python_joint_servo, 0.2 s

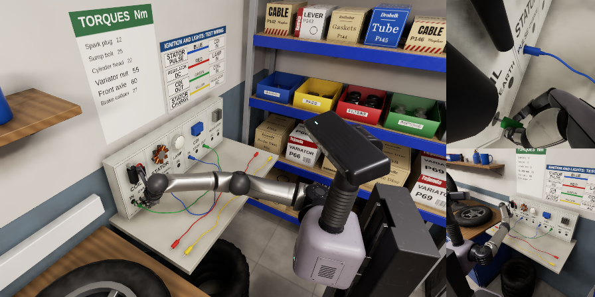R joints 92 6 108 43 -129 -89 167, 717 -54 73, 77 25 -59, -26 -72 -64, 2, tips 13 29 105, 13 51 105, 6 37 55, -8 35 49. Torso joints 659. Base. Camera 234 553 810, 20 -80 -56, -97 -25 1
arm.servo_j([1.614, 0.108, 1.883, 0.747, -2.255, -1.550, 2.920])
arm.gripper.move(0.002)
arm.move_thumb(0.013, 0.029, 0.105)
arm.move_index(0.013, 0.051, 0.105)
arm.move_middle(0.006, 0.037, 0.055)
arm.move_ring(-0.008, 0.035, 0.049)
torso.move(0.659)
base.move(0.000, 0.000, 0.000)

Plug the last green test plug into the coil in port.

arm.servo_j([1.618, 0.098, 1.881, 0.719, -2.255, -1.538, 2.908])
arm.gripper.move(0.000)
arm.move_thumb(0.014, 0.034, 0.103)
arm.move_index(0.014, 0.046, 0.104)
arm.move_middle(0.005, 0.037, 0.055)
arm.move_ring(-0.008, 0.035, 0.050)
